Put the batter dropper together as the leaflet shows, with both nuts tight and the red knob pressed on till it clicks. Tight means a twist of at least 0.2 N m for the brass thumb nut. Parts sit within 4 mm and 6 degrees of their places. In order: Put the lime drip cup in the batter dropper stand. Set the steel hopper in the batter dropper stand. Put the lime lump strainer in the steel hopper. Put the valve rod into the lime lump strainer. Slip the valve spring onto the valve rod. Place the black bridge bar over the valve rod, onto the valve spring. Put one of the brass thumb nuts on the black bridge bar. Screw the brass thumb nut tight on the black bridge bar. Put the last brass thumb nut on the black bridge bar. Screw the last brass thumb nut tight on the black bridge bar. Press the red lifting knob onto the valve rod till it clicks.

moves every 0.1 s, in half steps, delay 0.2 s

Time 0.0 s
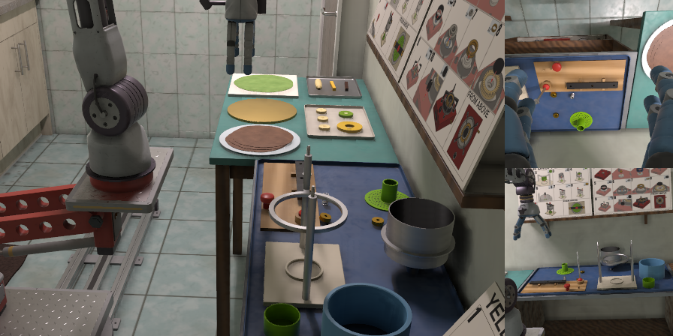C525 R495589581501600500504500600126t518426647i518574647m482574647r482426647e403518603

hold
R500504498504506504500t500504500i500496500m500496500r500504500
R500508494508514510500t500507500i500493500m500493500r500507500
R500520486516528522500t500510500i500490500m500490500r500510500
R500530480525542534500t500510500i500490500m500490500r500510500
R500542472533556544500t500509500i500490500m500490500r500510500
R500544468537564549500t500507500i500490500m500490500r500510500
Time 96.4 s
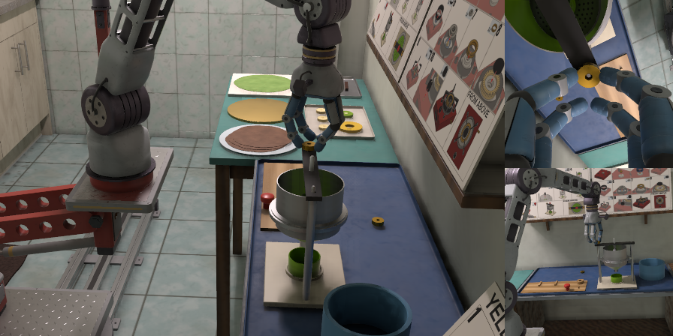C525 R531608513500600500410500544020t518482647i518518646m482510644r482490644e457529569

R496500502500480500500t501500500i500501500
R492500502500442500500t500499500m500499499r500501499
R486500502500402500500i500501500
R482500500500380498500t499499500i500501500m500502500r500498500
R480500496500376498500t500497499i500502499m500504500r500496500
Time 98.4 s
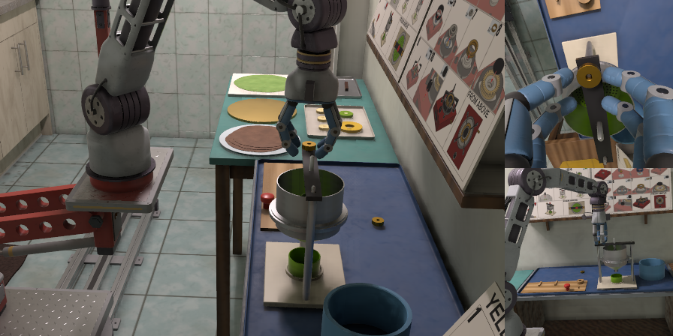C525 R529608505500600500600500504030t518477646i518523646m482522646r482478647e458531565

R516502512500376500500
R510500516500376500500
R508500518500376500500
R504498518502378500500
R500500518502378500500
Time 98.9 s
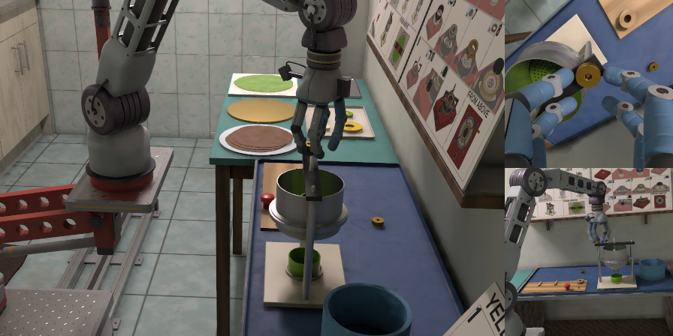C525 R533608508500600500539500592030t518477646i518523646m482522646r482478647e460531566

R496500518500376500500
R494500518500384498500
R494500510500426498500
R496500502500472500500
hold
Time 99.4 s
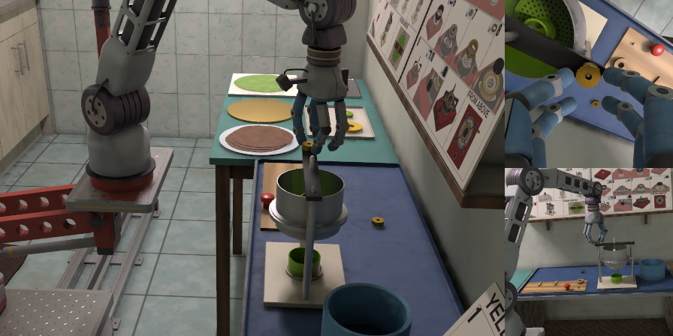C525 R532608512501600500437501577030t518477646i518523646m482522646r482478647e458530568

hold
R502500500500504500500t500501500m500499500r500502500
R504500500500508500500t500505500i500496500m500496500r500505500
R502500500500510500500
R502500498500520500500t500505500m500496500r500504500
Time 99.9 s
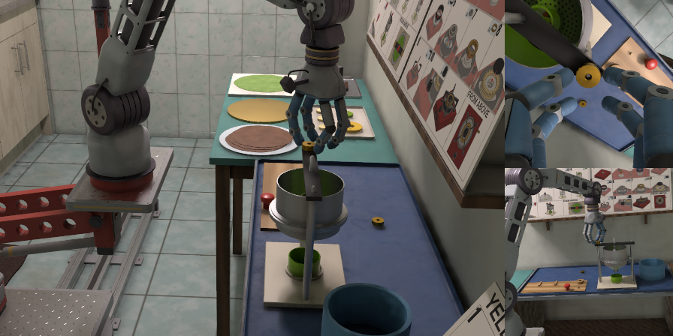C525 R533608512500600500437500577029t518477646i518523646m482522646r482478647e458530568

R504500492500558500500t500499500i500496500m500497500
R506500486500598500500t500505498i500494498m500494498r500506498
R504500482500618500500t500510496i500487495m500488495r500513495
R502500482500622500500t500514495i500482493m500483493r500518492
R496500482500622500500
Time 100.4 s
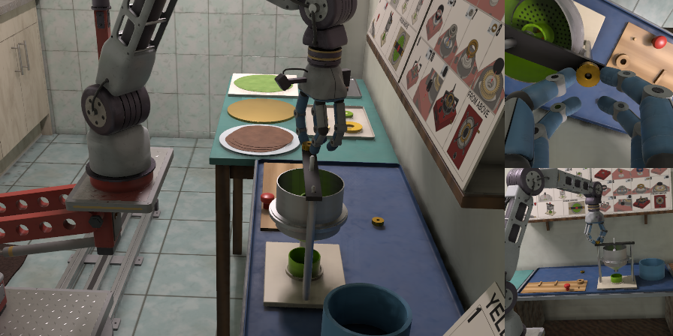C525 R534608510501600500494500600020t518482646i518518646m482513644r482488645e460531567

R492500484500624502500t500514495i500482493m500491497
R488500486500624502500m500493497r500507497
R486500488500624500500i500483494m500494498r500507498
R484500492500624500500t500513495i500485494m500495498r500506498
R482500496500624500500t501512496i500486495m500496499r500505499
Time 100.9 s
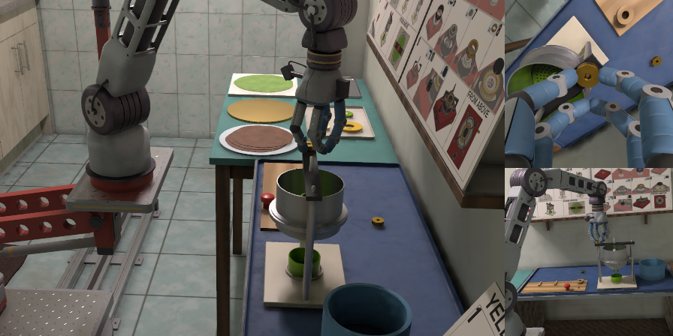C525 R532608506500600500581500559019t518482646i518517646m482506642r482494642e459531565

R482500500500622500500t501511497i500487496m500497499r500503499
R482500506500622500500t501510496i500489496m500498499r500502499
R484500510500624502500t500508497i500490497m500500499r500500499
R486500512500624502500t500506498i500493498m500503501r500498501
R490500516500624500500t500505498i500494498m500504501r500497501
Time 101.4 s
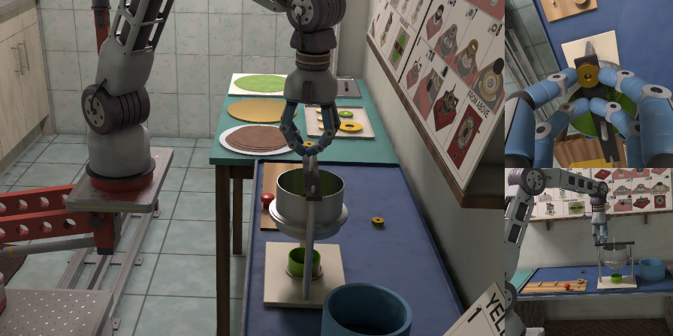C525 R526608506500600500583500444019t518482646i518518646m482507643r482494643e456530566

R492500518500624500500t500506498i500493498m500502501
R496500520500624500500
R500500520500622500500t500507498i500491497m500498500r500501500
R506500520500622500500t501508497i500489496m500497499r500503499
R510500518500624502500
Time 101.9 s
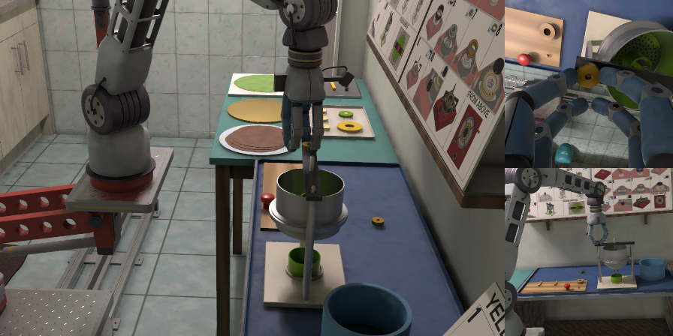C525 R524608510501600500497500400020t518482646i518518646m482510644r482491644e453527569

R512500516500624502500t501507498i500491497m500499500r500501500
R516500514498624500500t500506498i500492497m500501500r500499500
R518500510498624500500t500505499m500502501
R520500504500622500500i500493498r500498501
R520500500500622500500t500504499m500502501r500497501
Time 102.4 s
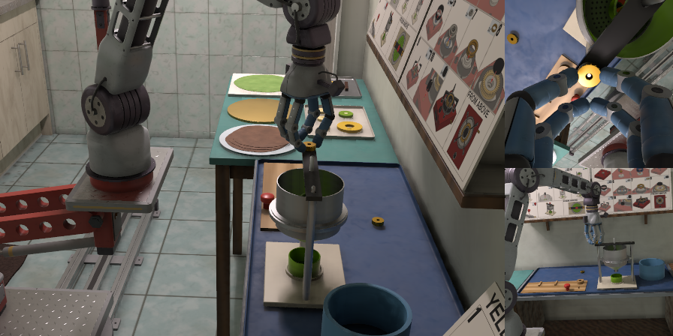C525 R527608514500600500409500459020t518483646i518519646m482509643r482493643e455528571

R518500498500616500500t500503499i500494498m500502501
R510500498500574500500t500502499i500495499m500503501r500497501
R504500498500528500500i500496499m500504501r500497501
R500500500
Rt500504499i500493498m500499500r500501500
